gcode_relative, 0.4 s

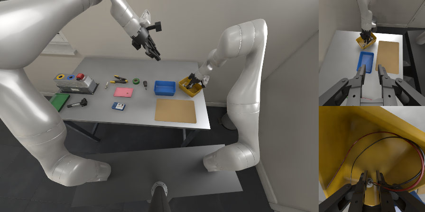R 624 -293 37, 18 29 -94, -85 53 0, 20. L 540 -28 382, 7 -57 -82, -100 0 -9, 30. Camera 14 -5 693, 55 -4 -83, -7 -100 0

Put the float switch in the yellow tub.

T1 G91 G1 X0.2 Y-0.5 Z5.2
